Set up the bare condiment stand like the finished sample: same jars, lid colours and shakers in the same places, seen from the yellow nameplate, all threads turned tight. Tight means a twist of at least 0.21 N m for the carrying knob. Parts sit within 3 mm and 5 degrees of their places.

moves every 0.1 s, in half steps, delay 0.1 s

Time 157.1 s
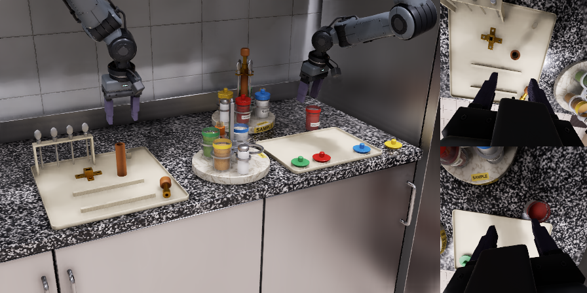C523 R577638677483597517571500571066e628556597 L435623581491598519590500545059e413503517

R526524543502506502500
R510526518502504500500
R502516502
R500504500
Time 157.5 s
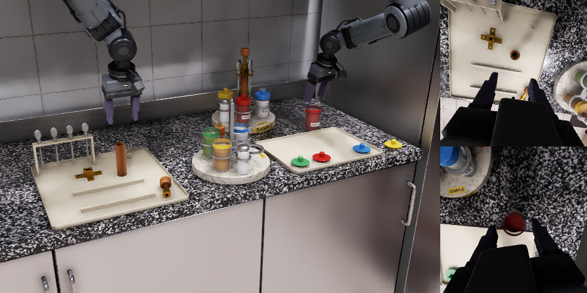C523 R584642688483597519575500567066e627556605 L435623581491598518590500545059e413503517

hold
hold
hold
R498514498
R498532498
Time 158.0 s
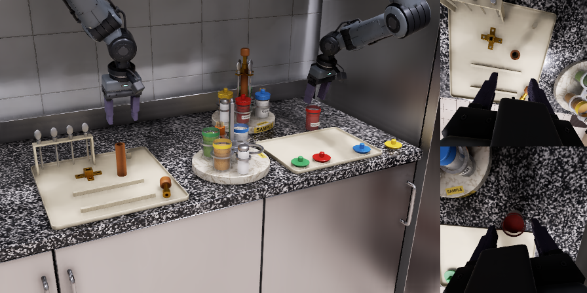C523 R584643688483597520575500566066e627556605 L435623581491598519590500545059e413503517

R498542500
R500544500
R500538498
R498528500
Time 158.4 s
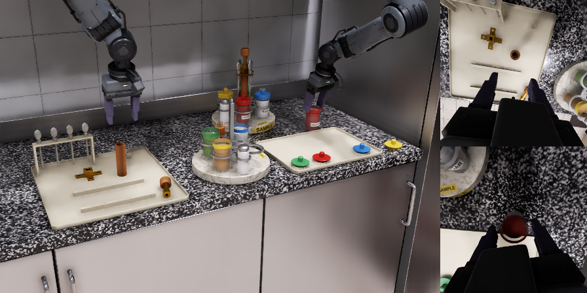C523 R584652688483597519575500566066e626556607 L435623581491598519590500545059e413503517

R500516500
hold
hold
R500500500500500500481
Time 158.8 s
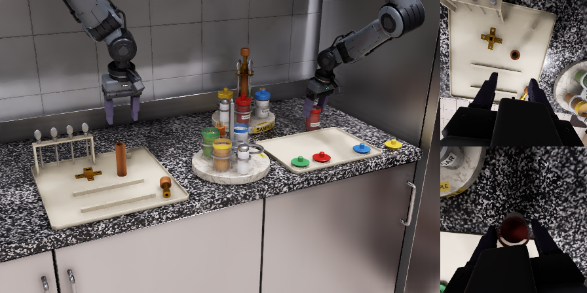C523 R584656688483597519575500566066e625556609 L435623581491598518590500545059e413503517

hold
hold
hold
hold
hold
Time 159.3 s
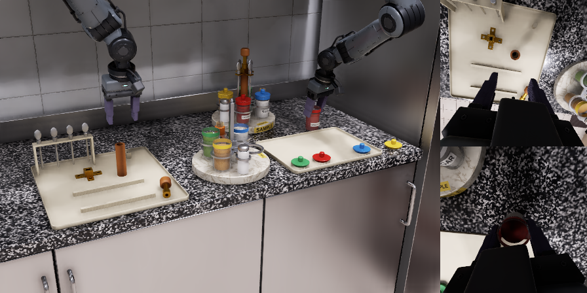C523 R584656688483597519575500566053e625556609 L435623581491598518590500545059e413503517

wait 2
R500482500500500500490
R500460498
R496436493500496500500
R487422478500490500500
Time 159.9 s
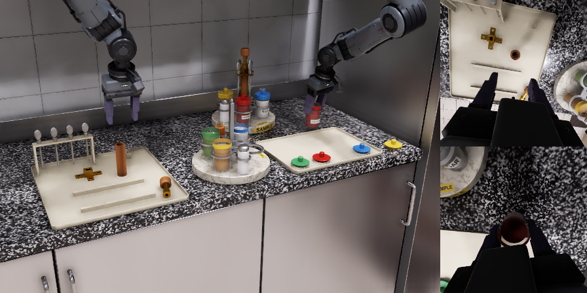C523 R584651688483597520575500566053e626556607 L435623581491598519590500545059e413503517

R466432450500478500500
R446456422500464502500
R436478408498458502500
R435490402498456500500
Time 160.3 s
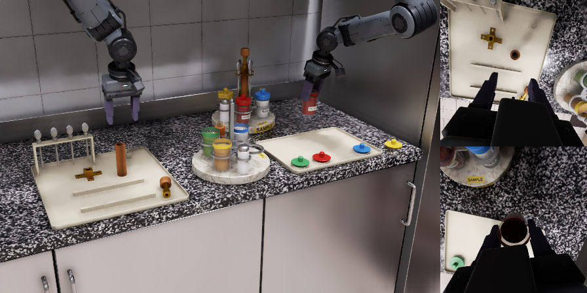C523 R577637677480596517563500578053e630555598 L435623581491598518590500545059e413503517

R435494402500454500500
R435494402500454500500
R437494401500456500500
R435494402500456500500
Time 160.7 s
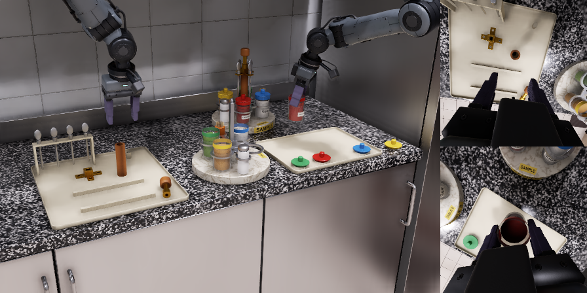C523 R562635655476597508532500595053e634553593 L435623581491598518590500545059e413503517

R437494401500456500500e499500494
R435494402500456502500
R434494400498454502500
R437494403498456500500
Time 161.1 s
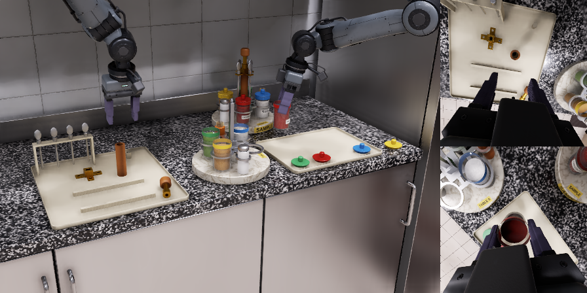C523 R548634633474597500498499600053e634552592 L435623581491598518590500545059e413503517

R435494404500456500500
R437494403500456500500
R445494410500460500500
R452496423500464500500
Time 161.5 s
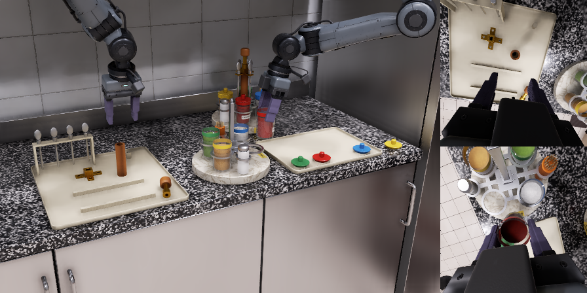C523 R534633611476597491464500593053e629555596 L435623581491598518590500545059e413503517

R465504446498476500500
R479510470498486500500
hold
R500502498
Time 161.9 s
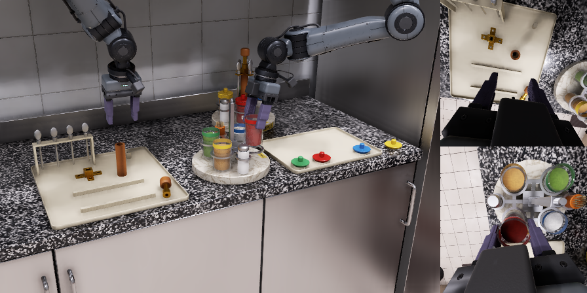C523 R526634599478597486446500584053e623557598 L435623581491598518590500545059e413503517

hold
hold
hold
R500502502
R500506502
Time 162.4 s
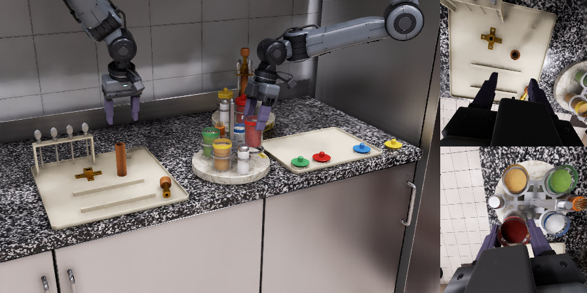C523 R526634598478597486446500584053e623557599 L435623581491598519590500545059e413503517

R500508500
R500510500
R500510500
R500508500
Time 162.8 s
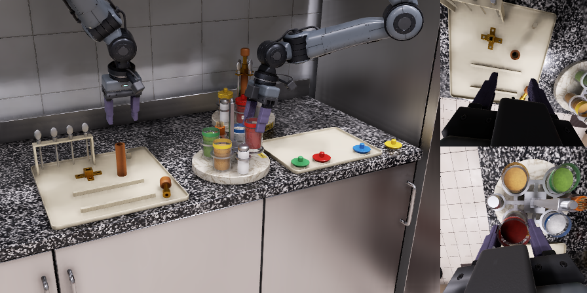C523 R526636599478597486446500584053e622557599 L435623581491598518590500545059e413503517

hold
hold
R500500500
R500514500
